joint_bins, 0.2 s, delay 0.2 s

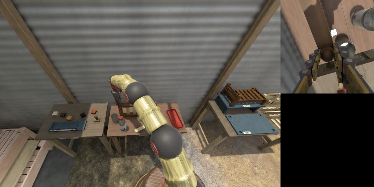R joints -21 50 18 54 0 57 -48, 751 273 238, 0 0 -100, -93 37 0, 27. Torso joints 261. Camera 59 181 1082, 67 -11 -73, -15 -99 0

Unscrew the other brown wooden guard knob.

128 127 128 128 128 128 43 34 128
